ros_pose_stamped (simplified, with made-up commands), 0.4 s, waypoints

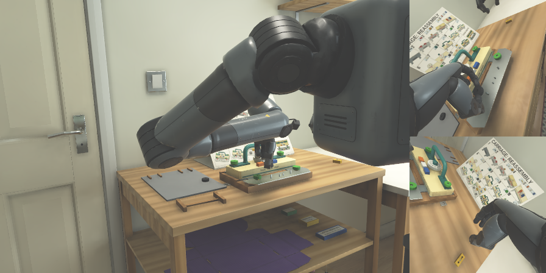R 687 -275 125, 0 0 -100, 70 71 0, 29, tips 17 24 124, 26 69 125, 6 70 124, -13 40 66. L 512 44 68, 1 1 -100, -92 38 -1, 10, tips 17 -28 107, 25 -63 109, 6 -45 63, -14 -42 57. Base. Camera -395 467 356, 96 -23 -18, -24 -97 -4
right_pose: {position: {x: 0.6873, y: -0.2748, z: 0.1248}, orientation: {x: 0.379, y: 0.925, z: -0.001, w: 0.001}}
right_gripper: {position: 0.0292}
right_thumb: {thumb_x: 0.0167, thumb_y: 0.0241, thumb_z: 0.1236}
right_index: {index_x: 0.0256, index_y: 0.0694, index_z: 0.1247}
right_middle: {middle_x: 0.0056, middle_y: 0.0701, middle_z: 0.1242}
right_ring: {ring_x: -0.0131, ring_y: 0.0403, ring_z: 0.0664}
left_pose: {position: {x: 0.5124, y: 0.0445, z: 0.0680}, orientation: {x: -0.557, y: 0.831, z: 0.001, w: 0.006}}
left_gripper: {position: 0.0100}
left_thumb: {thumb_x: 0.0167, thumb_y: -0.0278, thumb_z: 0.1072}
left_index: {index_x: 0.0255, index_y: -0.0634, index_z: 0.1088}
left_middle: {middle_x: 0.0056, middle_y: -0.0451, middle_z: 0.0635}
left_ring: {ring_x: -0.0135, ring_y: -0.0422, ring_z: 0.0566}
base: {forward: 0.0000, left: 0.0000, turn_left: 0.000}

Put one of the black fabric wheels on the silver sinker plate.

right_pose: {position: {x: 0.6872, y: -0.2745, z: 0.1247}, orientation: {x: 0.379, y: 0.925, z: -0.001, w: 0.001}}
right_thumb: {thumb_x: 0.0163, thumb_y: 0.0236, thumb_z: 0.1235}
right_index: {index_x: 0.0256, index_y: 0.0698, index_z: 0.1247}
right_middle: {middle_x: 0.0056, middle_y: 0.0707, middle_z: 0.1245}
right_ring: {ring_x: -0.0131, ring_y: 0.0404, ring_z: 0.0664}
left_pose: {position: {x: 0.5100, y: 0.0373, z: 0.0464}, orientation: {x: -0.555, y: 0.832, z: 0.000, w: 0.005}}
left_gripper: {position: 0.0000}
left_thumb: {thumb_x: 0.0176, thumb_y: -0.0341, thumb_z: 0.1050}
left_index: {index_x: 0.0245, index_y: -0.0556, index_z: 0.1053}
left_middle: {middle_x: 0.0056, middle_y: -0.0451, middle_z: 0.0634}
left_ring: {ring_x: -0.0133, ring_y: -0.0415, ring_z: 0.0570}
